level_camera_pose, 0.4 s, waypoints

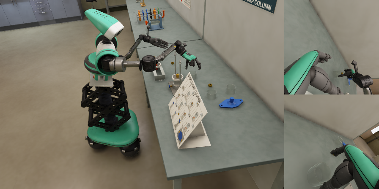R 316 850 1484, 12 97 -20, 82 -21 -54, 96, tips 15 -9 124, 24 101 126, 6 103 125, -10 40 66, -21 39 59. L 101 741 1785, 42 -4 -91, -84 -41 -37, 96, tips 15 12 123, 21 -106 124, 4 -106 125, -13 -107 122, -28 -104 102. Base. Camera 1740, -6 58 81, 99 11 0
R579713621512597480582479446096t500500500i500500500m500500500r500500500l500500500 L525685696542496409416459463096t500500500i500500500m500500500r500500500l500500500 B500500500

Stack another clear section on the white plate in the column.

R578717621511597480582479446085t500506501i500499500m500495500r500500499
